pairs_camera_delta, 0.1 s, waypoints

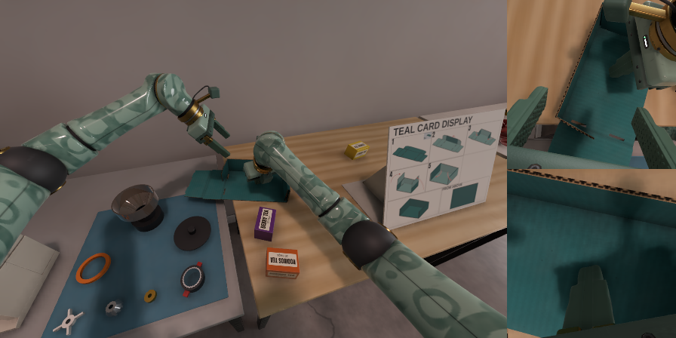R 15 42 616, -13 46 88, 93 -26 27, 0. L -89 -82 540, 58 50 64, 10 73 -67, 85. Base. Head 9 43. Camera 476, 0 -73 -68

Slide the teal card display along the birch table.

R: position x=+1 y=+10 z=+9 rotation rx=+0.2 ry=-0.1 rz=+0.1 | L: position x=+0 y=+0 z=+0 rotation rx=+0.1 ry=+0.2 rz=+0.2 | base forward=+0 left=+0 turn_left=+0.1 | head pan=-0.8 tilt=-0.5
